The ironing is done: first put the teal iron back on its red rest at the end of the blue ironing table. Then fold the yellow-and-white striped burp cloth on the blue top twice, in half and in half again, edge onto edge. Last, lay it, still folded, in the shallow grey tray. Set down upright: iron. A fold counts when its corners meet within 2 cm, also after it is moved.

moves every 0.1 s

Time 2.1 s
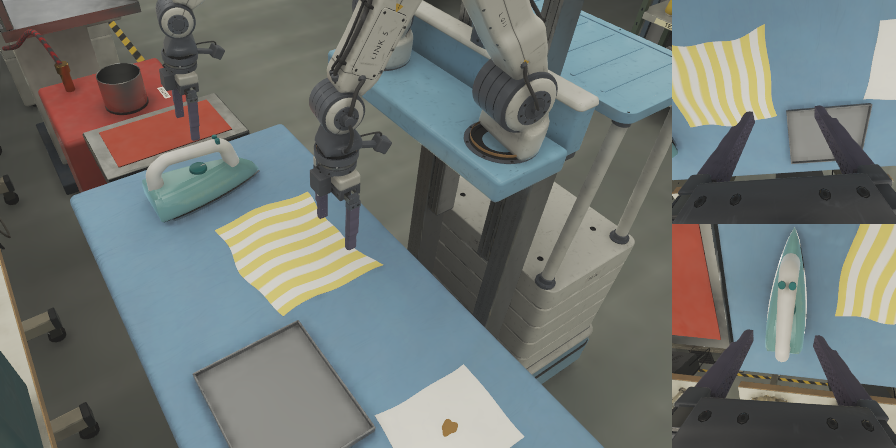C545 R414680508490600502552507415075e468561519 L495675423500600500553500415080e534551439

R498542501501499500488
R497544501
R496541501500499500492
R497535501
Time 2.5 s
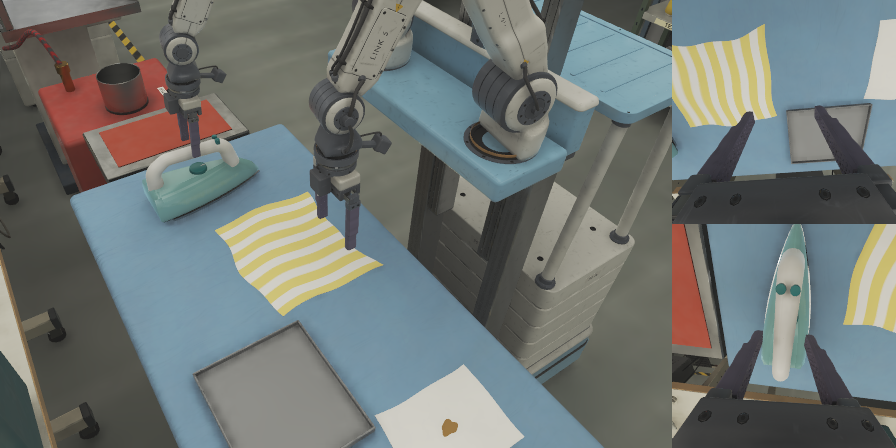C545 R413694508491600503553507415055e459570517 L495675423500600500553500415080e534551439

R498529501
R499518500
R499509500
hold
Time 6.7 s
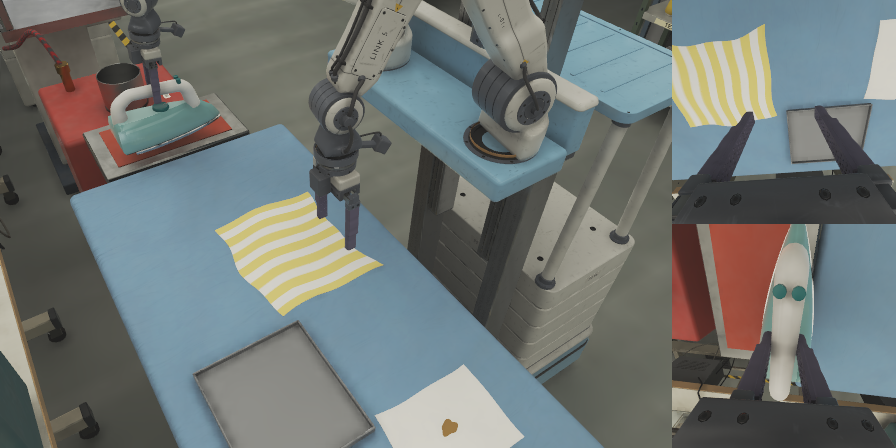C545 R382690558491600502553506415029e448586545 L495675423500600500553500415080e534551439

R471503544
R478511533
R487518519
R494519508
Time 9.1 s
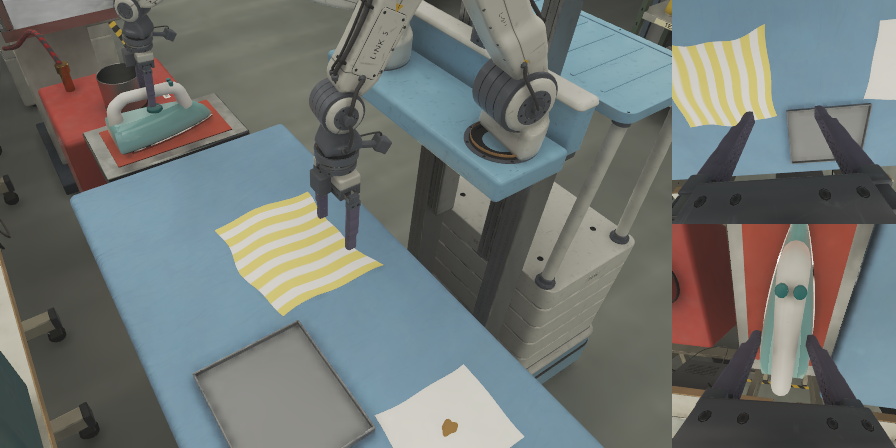C545 R373700571490599503552508415060e443604553 L495675423500600500553500415080e534551439

hold
hold
R502496500
R502488499
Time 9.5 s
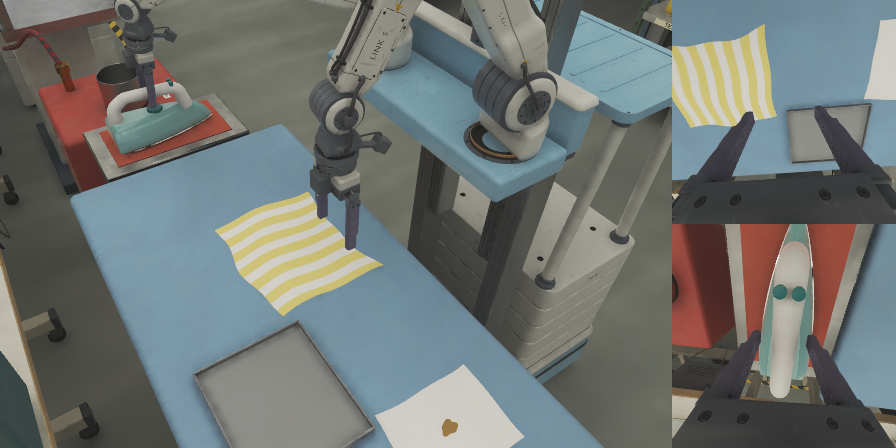C545 R373700571490600503552507415060e442604553 L495675423500600500553500415080e533551439

R503475499
R503464499
R504455498500499500500
R505450497500498500500
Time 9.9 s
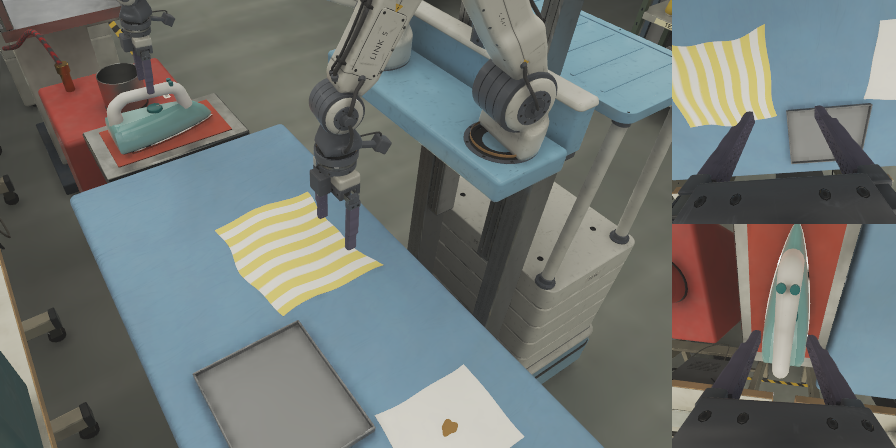C545 R374688571490599503553507415060e445596552 L495675423500600500553500415080e533551439

R513455488500493499500 L500500501500502500500
R524467477500487499500 L499500502500506500496
R534482466500481498500 L499501504500512500500
R539492462501478498500 L498501505500517500497
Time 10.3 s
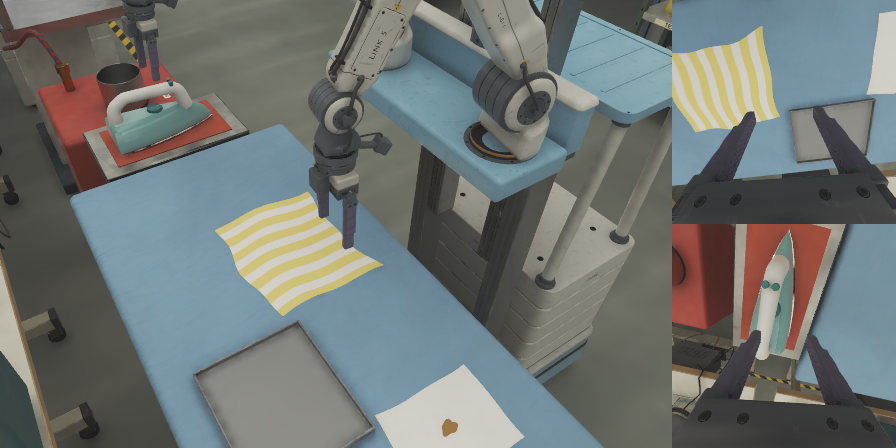C545 R382677563491600501566507425060e451582548 L495675424500600500546500411073e533551439

R540497461501477498500 L497501506500521500500
R540500461501477498500 L497502507500523500500
R540500461500477499500 L497502508500523500500
R540500461500477498500 L497502508500523500495
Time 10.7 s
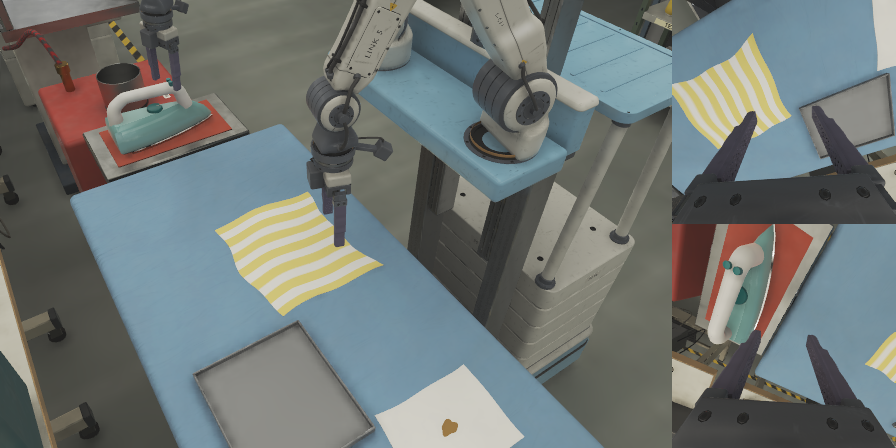C545 R396677549492600500584507446060e458570541 L494676427500600500520500402068e532551440

R540500461501477498500 L497502508500524500500
R540500460501476498500 L497502507500524500497
R540500460501476498500 L497502507500524500500
R541500460500477498497 L497502507500524500497
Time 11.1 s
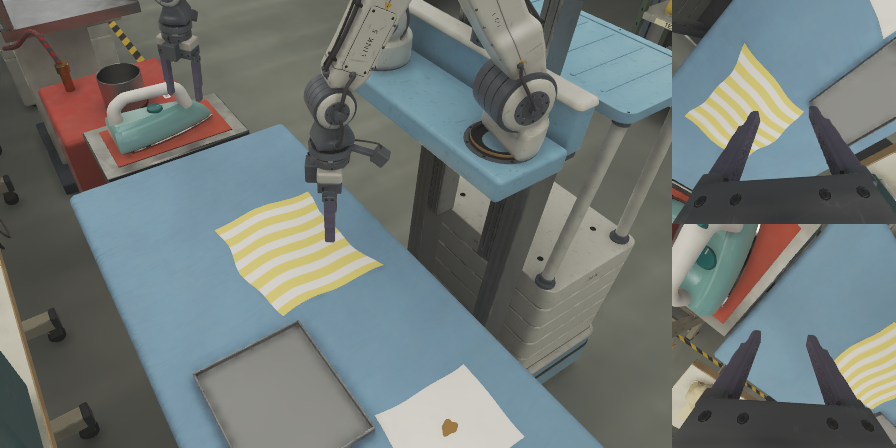C545 R410677535494600500596506472059e465562535 L493677429500600500492500400062e531552441

R541500461500477498500 L497501508500524500500
R541501461501477498500 L497502508500524500497
R540501460501477499500 L497502508500523500500
R541501460501477499497 L497502507500523500500
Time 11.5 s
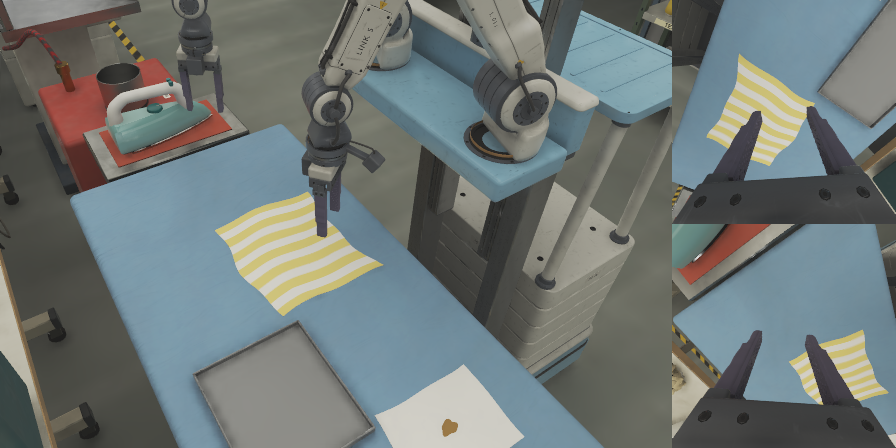C545 R424677521496600500600504499054e471557528 L492678432501600500464500407059e530552443

R541501460500477498500 L496501507500523501500
R541501460500477498500 L497501507500524501495
R541502460500477498500 L497502508500524500500
R540502460501477498496 L497502508500524500497
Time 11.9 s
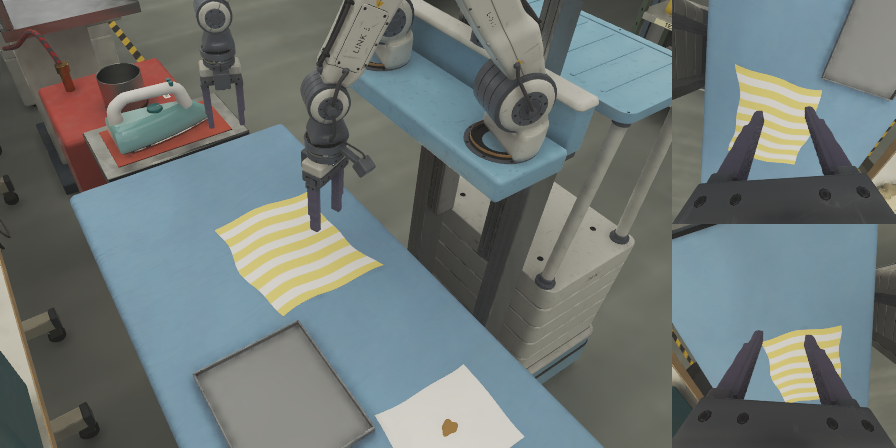C545 R438678507498600500596502527050e478554520 L491678434500600499439500421051e529552444

R540502461501477498500 L497502508500523500500
R539501462500478498500 L497502507501523500500
R534501467500481499500 L498501506501520500500
R527501475500485499500 L498501505500516500500
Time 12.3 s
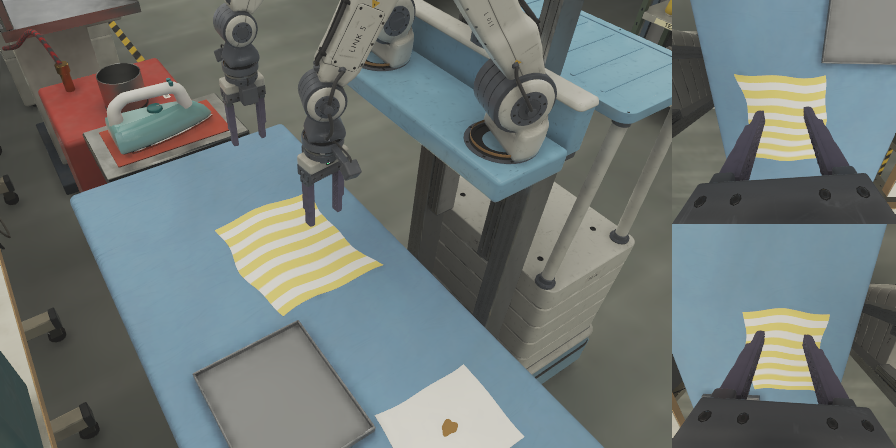C545 R451678494499600500586500550050e484552513 L490679437500600500420500440051e528553445

R517500484500491499500 L499501503500509500500
R508500492 L499501502500505500500
hold
hold
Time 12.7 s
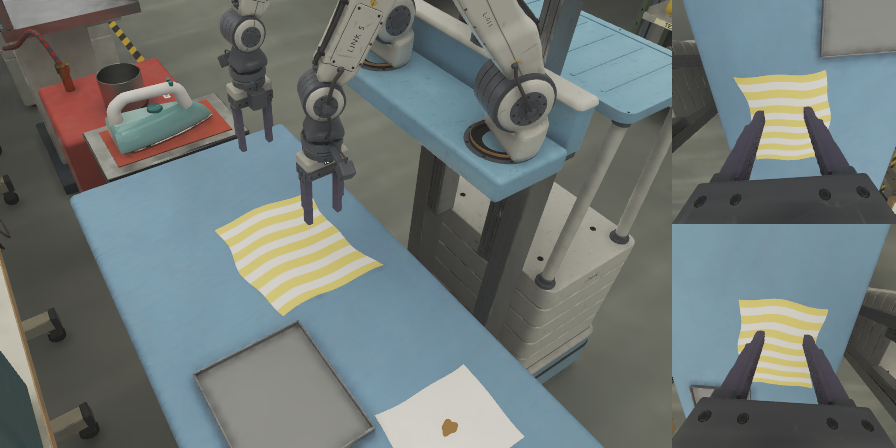C545 R454679491500600500584500555050e486552511 L489679437500600500416500445051e528553445

hold
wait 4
R500501500
R500505500e500505500 L501504500e501504500
R500511500e500511500 L501511500e501511500
